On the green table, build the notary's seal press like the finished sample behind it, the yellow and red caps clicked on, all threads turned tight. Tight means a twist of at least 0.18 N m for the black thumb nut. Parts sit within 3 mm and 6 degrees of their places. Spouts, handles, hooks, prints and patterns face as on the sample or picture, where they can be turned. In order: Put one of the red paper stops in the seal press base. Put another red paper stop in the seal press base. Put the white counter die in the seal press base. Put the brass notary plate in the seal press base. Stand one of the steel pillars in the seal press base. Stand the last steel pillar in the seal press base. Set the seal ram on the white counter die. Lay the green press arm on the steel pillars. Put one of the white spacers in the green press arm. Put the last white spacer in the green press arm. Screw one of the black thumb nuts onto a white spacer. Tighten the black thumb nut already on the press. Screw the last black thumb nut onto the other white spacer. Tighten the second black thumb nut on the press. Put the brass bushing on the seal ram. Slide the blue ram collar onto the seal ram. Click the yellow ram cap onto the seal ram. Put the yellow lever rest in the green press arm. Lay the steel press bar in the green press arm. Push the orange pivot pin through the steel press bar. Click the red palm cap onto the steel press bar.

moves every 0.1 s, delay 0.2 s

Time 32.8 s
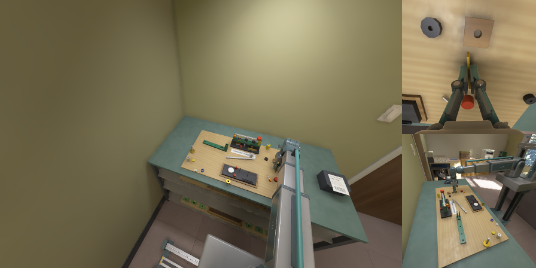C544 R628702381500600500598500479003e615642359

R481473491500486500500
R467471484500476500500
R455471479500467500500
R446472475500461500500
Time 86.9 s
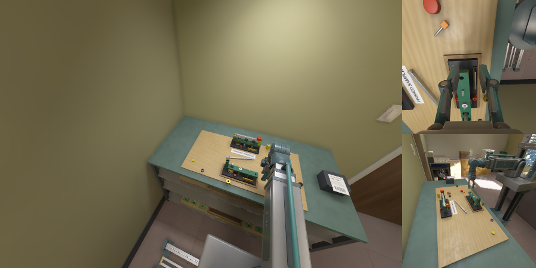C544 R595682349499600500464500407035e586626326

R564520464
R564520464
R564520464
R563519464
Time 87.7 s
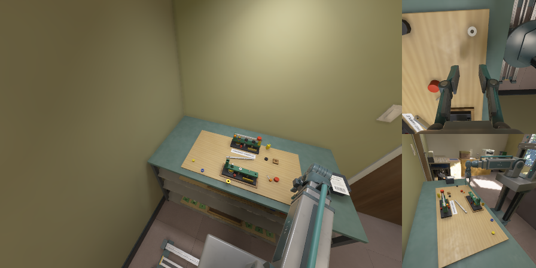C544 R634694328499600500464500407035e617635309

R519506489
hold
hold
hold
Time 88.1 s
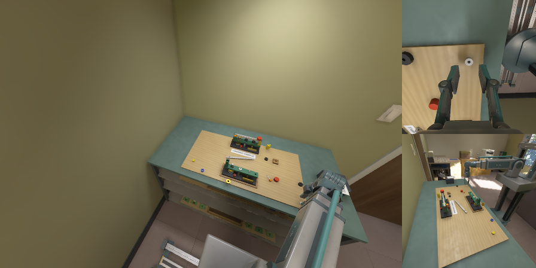C544 R643697323500600500464500407035e624637306

hold
R500504500
R500509500
R500515500
R501518500
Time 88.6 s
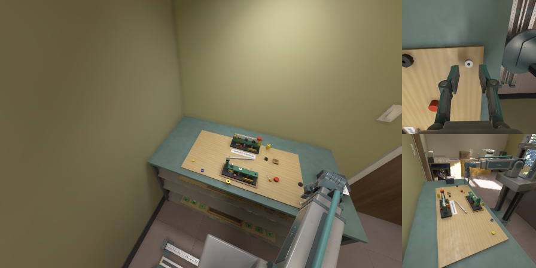C544 R643698323500600500464500407035e625638306

R501518500
R500515500
hold
hold
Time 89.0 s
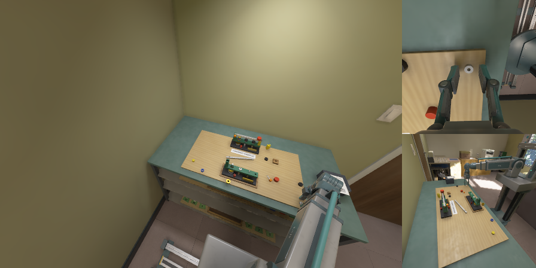C544 R643703323500600500464500407035e625642306

hold
R500501500500500500465
hold
hold
hold
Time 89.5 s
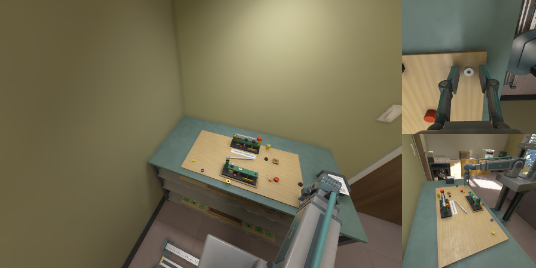C544 R643704323500600500464500407035e625643306

hold
hold
hold
hold
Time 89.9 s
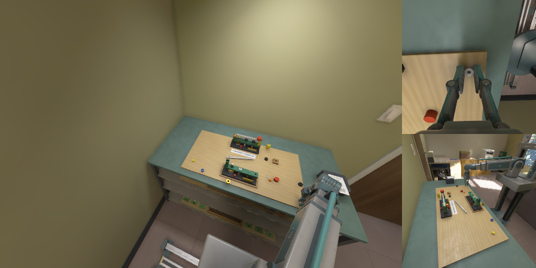C544 R643704323500600500464500407016e625643306

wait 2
R499494500
R497487501
R491480506
R482476511
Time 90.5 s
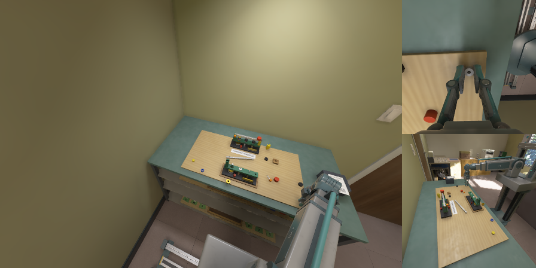C544 R643703323500600500464500407016e624642306

R468476519
R455478526
R447480531
R442481534
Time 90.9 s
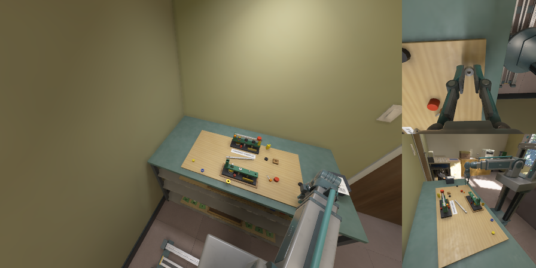C544 R637696327500600500464500407016e617636310

R441482535
R440481535
R440482535
R440482535
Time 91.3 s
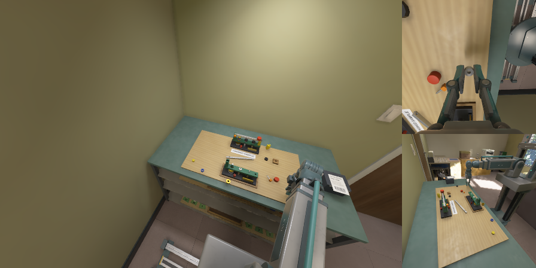C544 R619690337500600499464500407016e603632318

R440482536
R440482536
R440481536
R441482535
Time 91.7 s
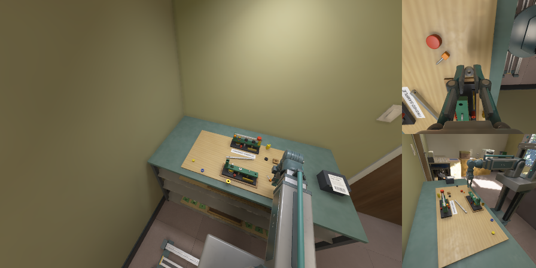C544 R601685348500600500464500407016e588627326

R444486533
R449492529
R461499522
R473505515
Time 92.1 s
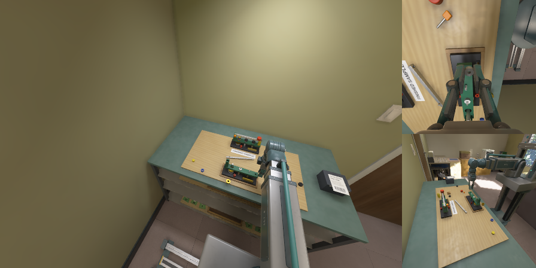C544 R583679358500600500464500407016e574623335

R486506509
hold
R497502502
hold
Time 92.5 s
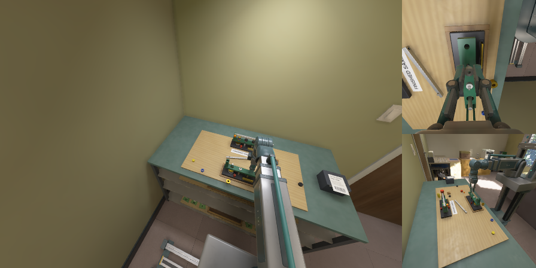C544 R574680363500600500464500407016e569624339

hold
hold
hold
R501503500
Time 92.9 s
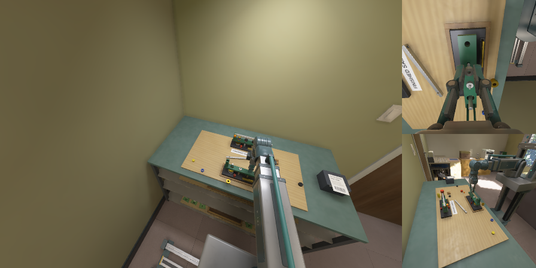C544 R574681363500600500464500407016e568624339

R501505500
R500507500
R500508500
R500511500
R500513500
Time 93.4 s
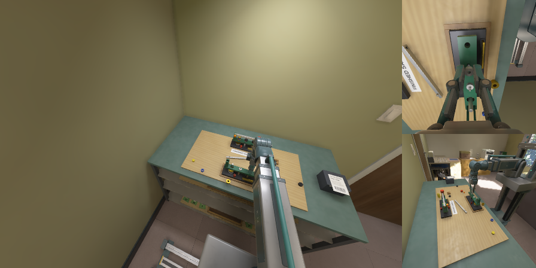C544 R574683363500600500464500407016e569626339

R500513500
R500510500
R500506500
hold
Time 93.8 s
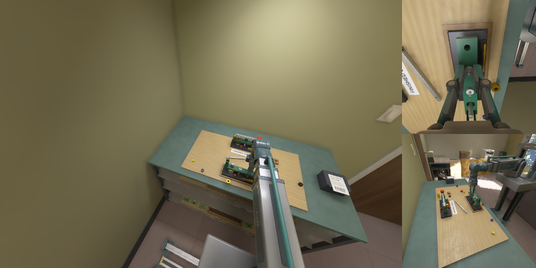C544 R574686363500600500464500407016e569629339

R500502500
hold
hold
R500501500500500500511
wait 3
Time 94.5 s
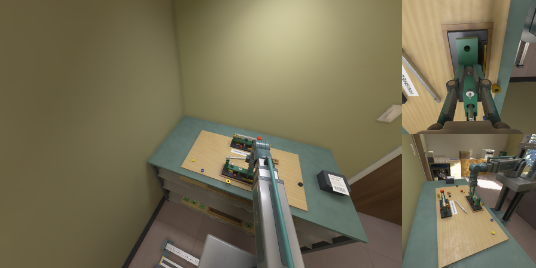C544 R574687363500600500464500407016e569629339

hold
hold
R500497500
R500490500
R503481500500497500516
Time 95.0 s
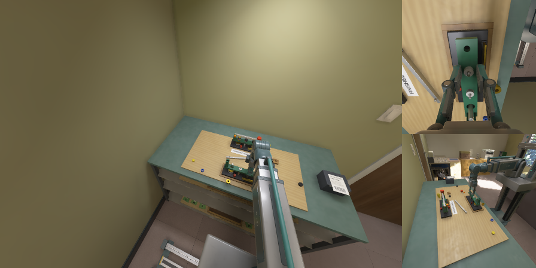C544 R574687363500600500464500407027e569629339

R509474499500494500500
R521475497500486500500
R537485495500477500500
R552497492500467500500
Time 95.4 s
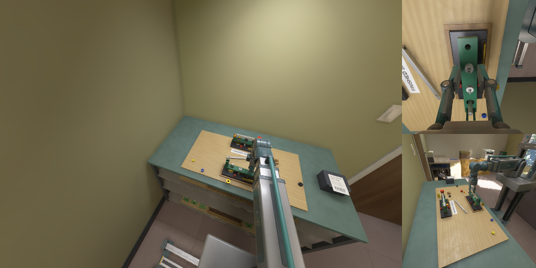C544 R575681363500600500467500405040e570624339

R563508490500460499500
R570514489500456499500
R573516489500453499500
R574517489500452499500
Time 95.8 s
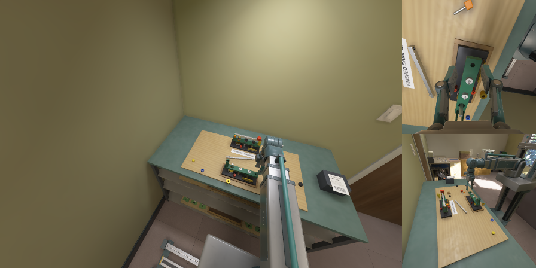C544 R591680361500600500501500400043e585624337

R575517489500452499500
R574518488500452499500
R574518489500452499500
R574518489500452499500
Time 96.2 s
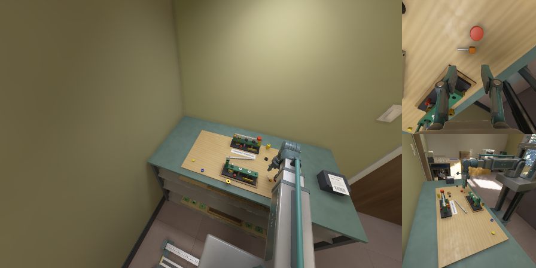C544 R613686358500600500549500413043e604629335

R575518489499452499500
R573517489499453499500
R570516489499455499500
R560514490500461500500
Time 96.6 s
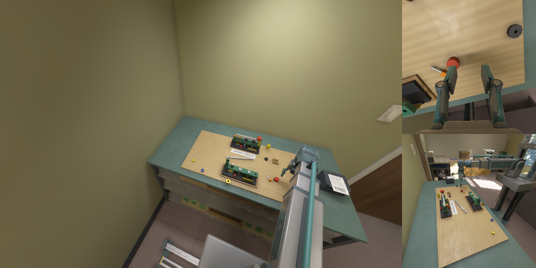C544 R636691355500600501585500448043e624633334

R547511492500470500500
R531507495500480500500
hold
R507502499500495499500
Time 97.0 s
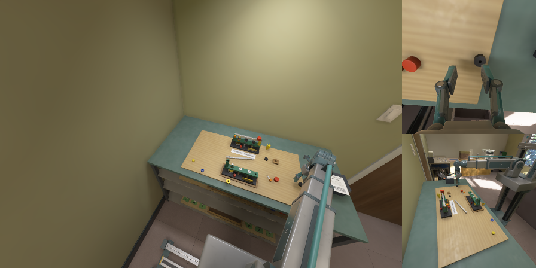C544 R655695352499600500599501485043e639637333

hold
hold
hold
hold
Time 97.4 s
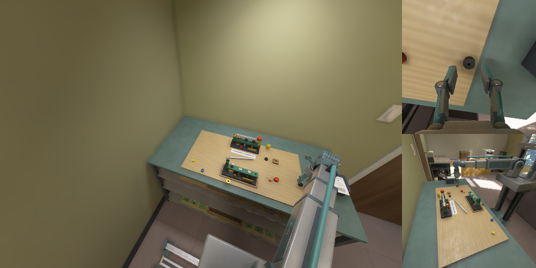C544 R657696351500600500600500492043e640637333

R500504501500499500500
R500509501500498500500
R500516501500497500500
R500520500
R500519500
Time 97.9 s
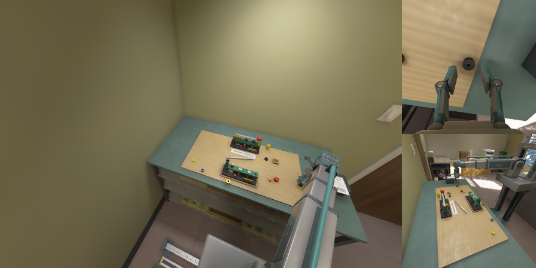C544 R657698352500600501600500493043e640639333

R500516500500499500500
hold
hold
hold
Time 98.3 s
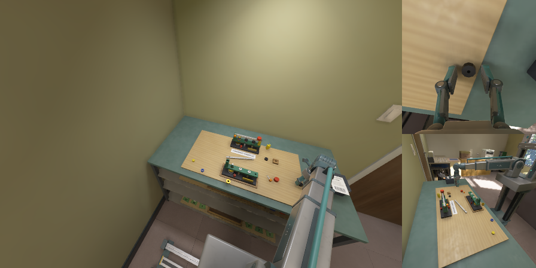C544 R657703352500600501600500495043e640643333

R500501500500500500460
R500501500500500500460
R500500500500500500460
R500500500500500500464
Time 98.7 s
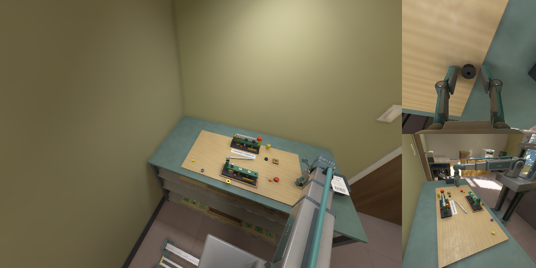C544 R657704352500600501600500495036e640644333

hold
hold
hold
hold
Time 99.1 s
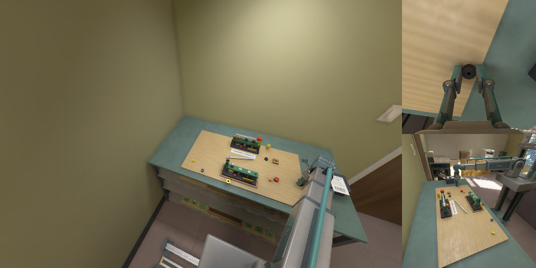C544 R657704352500600501600500495024e640644333

R499493500500499500500
R496486500500497500500
R488479502500490500500
R479477504500482500500
R466478506500471500500
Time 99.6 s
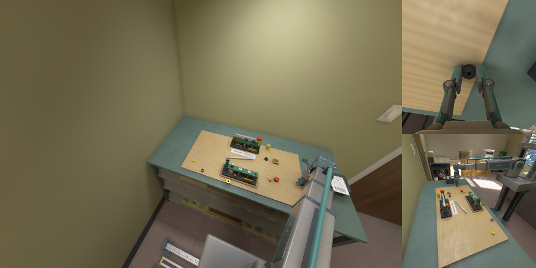C544 R657702352500600500600500497024e639641333

R454481508499461500500
R447483509500454500500
R443484510500451500500
R442484510500450500500
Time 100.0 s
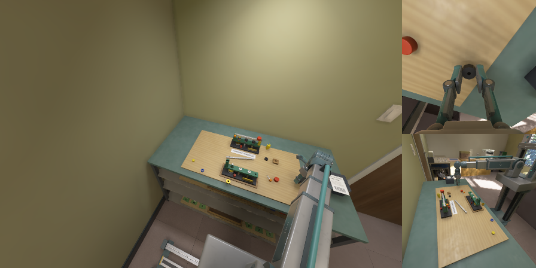C544 R646695354500600500596500527024e628636334

R442485510500450501500
R442485510500449501500
R442485510500449501500
R441485510500449500500
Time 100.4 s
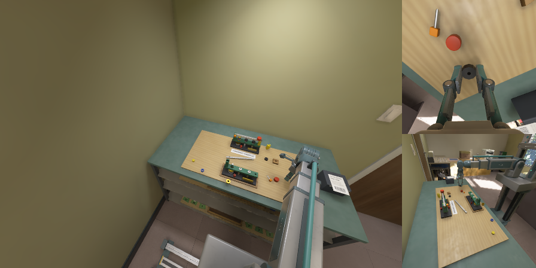C544 R629690357500600500569500572024e613632336

R441485510500449500500
R441485510500449500500
R442485511500450501500
R442485511500450501500
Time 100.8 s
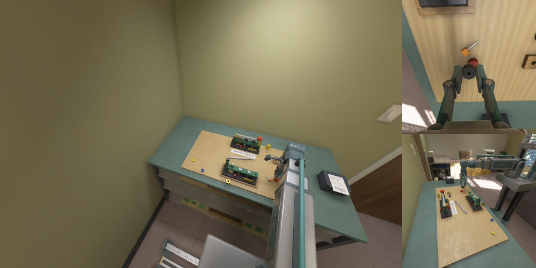C544 R610686360500600500521500598024e597628337

R442485510500450501500
R441486510500449500500
R441487510500449500500
R441490510500449500500
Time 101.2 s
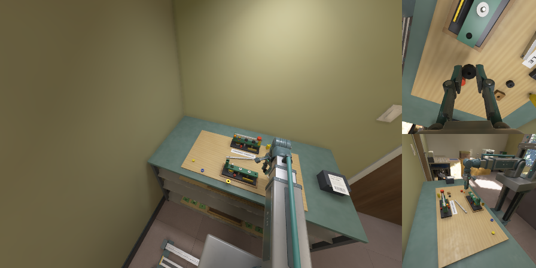C544 R592681363500600500468500595024e582624339

R442494510500449501500
R444498510500451501500
R448502510500454501500
R459506508500464501500
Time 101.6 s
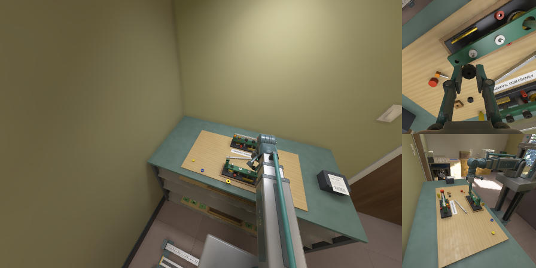C544 R574678366500600500423500564024e567622342

R471509505500475501500
R484508503500486500500
R492505501500493500500
hold
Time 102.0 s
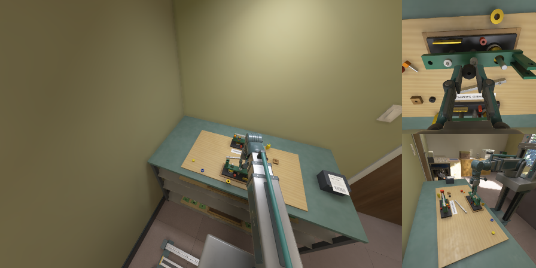C544 R562679368500600500405500531024e559624343

R499501500
hold
hold
hold
R500502500
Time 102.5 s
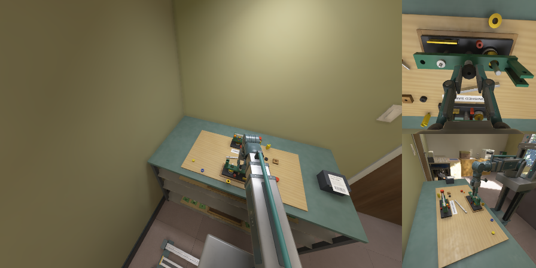C544 R560681368500600500404500528024e558624343

R500505500
R500507500
R500509500
R500509500
R500508500
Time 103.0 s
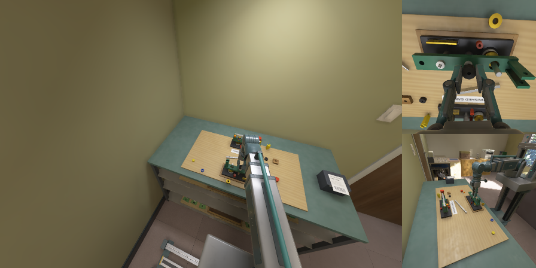C544 R560682368500600500404500528024e558626343

hold
R500503500
hold
hold
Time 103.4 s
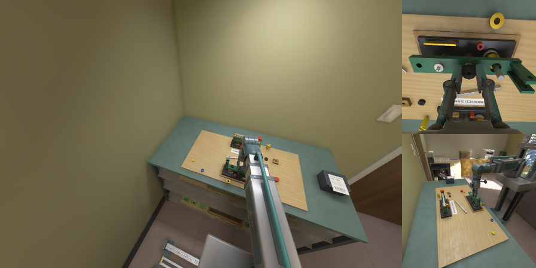C544 R560684368500600500404500528024e558627343

R499501500500522500500
R499501500500544500500
R499501500500562500500
R500501500500570500500
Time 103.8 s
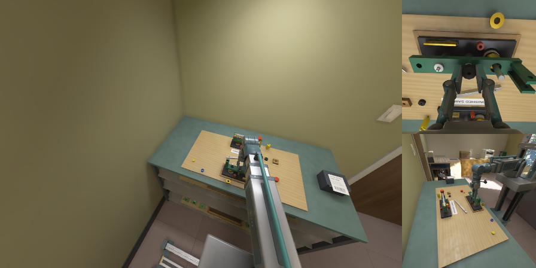C544 R560684368500600500407500536024e558627344

R500501500500573500500
R500501500500574500500
R500501500500575500500
R500501500500575500500
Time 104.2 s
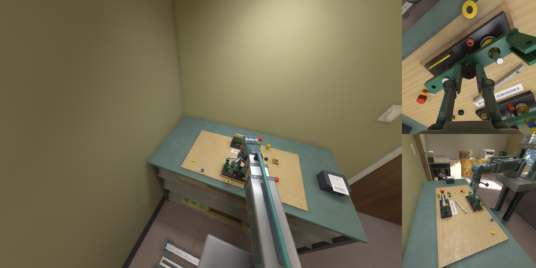C544 R560684368500600500454500589024e558627343

R500501500500575500500
R500501500500575500500
R500501500500575500500
R500501500500575500500
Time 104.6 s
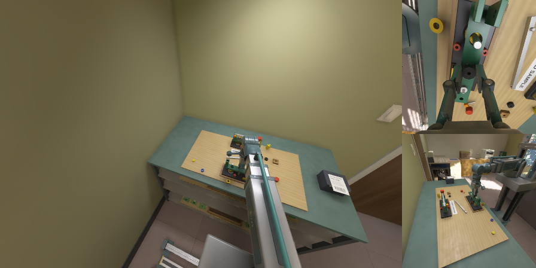C544 R560684369500600500531500595024e558627344

R500501500500575500500
R500501500500575500500
R500501500500575500500
R500501499500575500500
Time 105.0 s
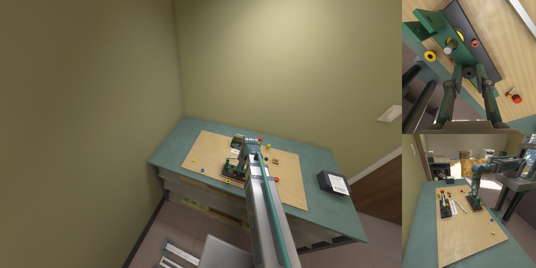C544 R560684369500600500589500545024e558627344

R499501499500575500500
R499501499500575500500
R499501499500575500500
R499501499500575500500
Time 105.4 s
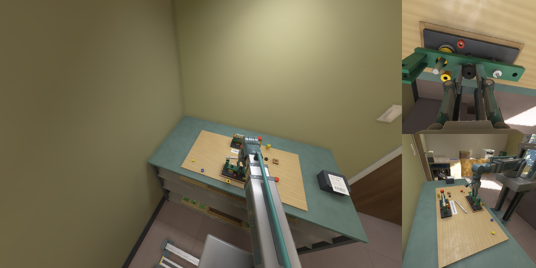C544 R561684369500600500595500469024e558627344

R499501499500575500500
R499501500500575500500
R499501500500575500500
R499501500500575500500
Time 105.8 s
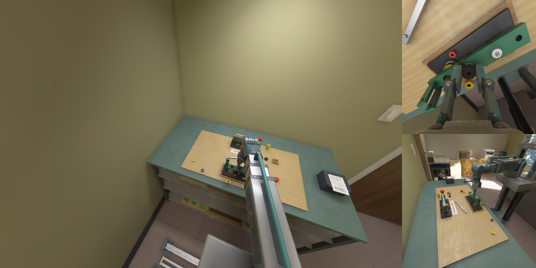C544 R561684369500600500545500410024e558627344

R499501500500575500500
R499501500500575500500
R499501500500574500500
R499501500500574500500
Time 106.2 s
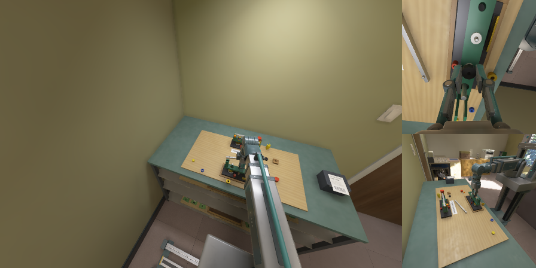C544 R561684369500600500468500405024e558627344

R499501500500575500500
R499501500500571500500
R499501500500553501500
R499501500500532501500
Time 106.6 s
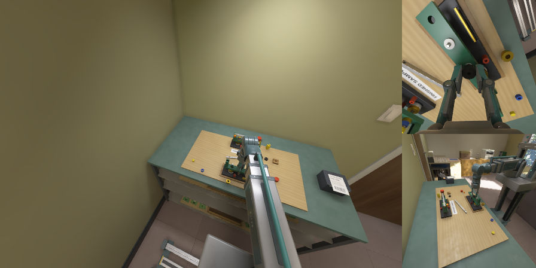C544 R561684368500600500410500456024e558627343

hold
hold
hold
hold
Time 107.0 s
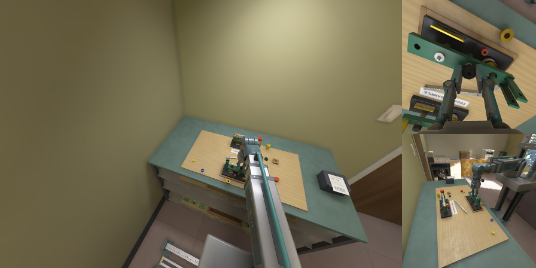C544 R561684368500600500400500490024e558627343

R499501500500500501512
hold
hold
hold
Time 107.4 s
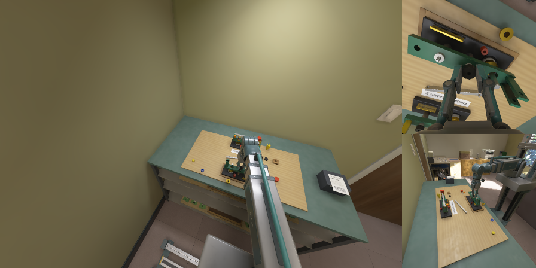C544 R560684368500600500400500491026e558627343

hold
R500501500
R500502500500497500500
R500502500500478500500
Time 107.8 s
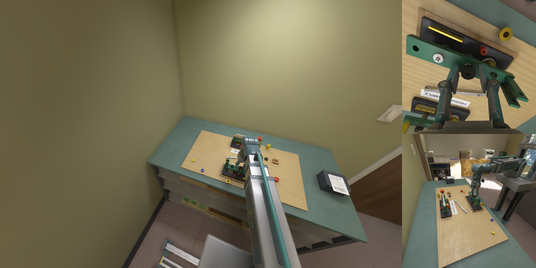C544 R560685368500600500400500491036e558627343

R500502500500457500500
R500501501500440500500
R500500501500431500500
R500500500500428500500
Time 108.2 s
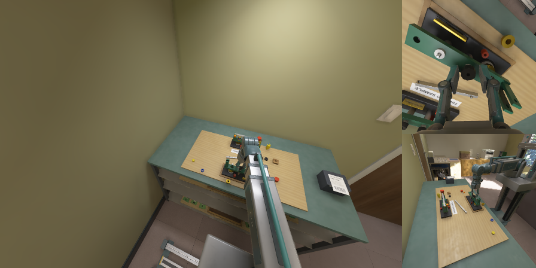C544 R560685368500600500409500459036e558628343

R500500500500427500500
R500500500500426500500
R500500500500426500500
R500500500500426500500
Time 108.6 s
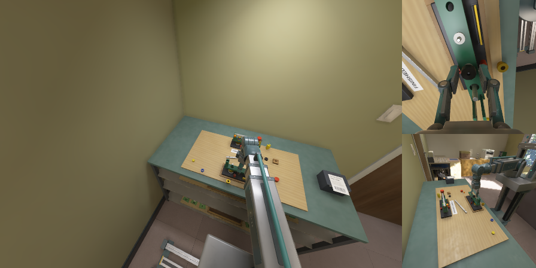C544 R560685368500600500463500407036e558628344

R500500500500426500500
R500500500500426500500
R500500500500426500500
R500500500500426500500
